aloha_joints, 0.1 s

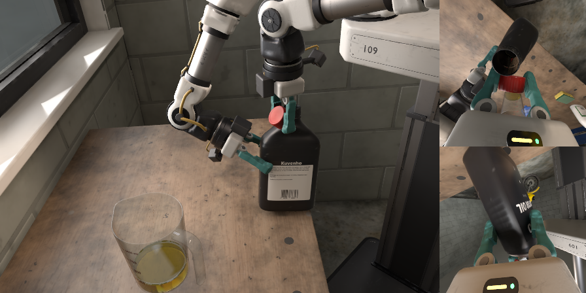R joints 17 74 -3 77 -141 -86 16, 407 -177 120, -43 77 -47, -87 -50 -2, 55. L joints 1 75 73 89 106 -73 -120, 394 -151 213, 0 0 -100, 41 91 0, 35. Torso joints 858. Camera 872 238 579, -52 -64 -56, -73 68 -9
[0.011, 1.310, 1.267, 1.554, 1.842, -1.276, -2.102, 0.49, 0.295, 1.291, -0.047, 1.342, -2.466, -1.497, 0.282, 0.77, 0.858]

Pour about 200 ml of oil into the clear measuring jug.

[0.010, 1.322, 1.277, 1.555, 1.831, -1.285, -2.268, 0.37, 0.291, 1.300, -0.051, 1.324, -2.464, -1.510, 0.310, 0.63, 0.858]
